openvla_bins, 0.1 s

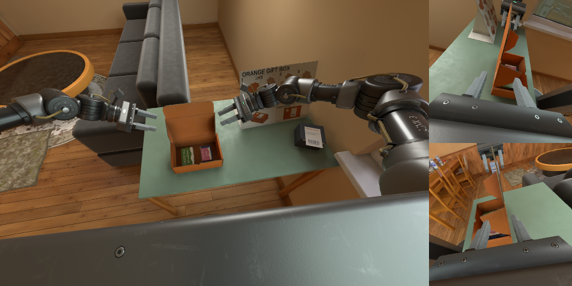R 33 -108 665, -88 37 30, -16 -83 54, 46. L -250 -84 629, 84 17 51, 17 82 -55, 57. Base. Head -6 58. Camera 707, 0 -53 -85

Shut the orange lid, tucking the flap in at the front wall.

126 150 129 127 119 134 98 132 119 112 125 107 143 152 128 128 128 128 128
